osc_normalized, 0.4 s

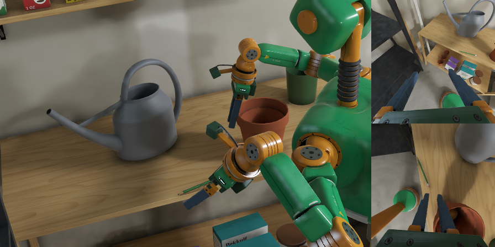R 434 -208 179, 22 12 -97, 51 -86 2, 21. L 267 271 327, 66 -15 -73, -15 -99 6, 80. Camera -239 1122 1110, 45 -72 -53, -87 -48 -9

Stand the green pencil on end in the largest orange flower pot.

[0.055, 0.158, -0.414, 0.005, -0.051, 0.464, 0.47, 0.000, 0.000, 0.000, 0.000, 0.000, 0.000, -1.00]
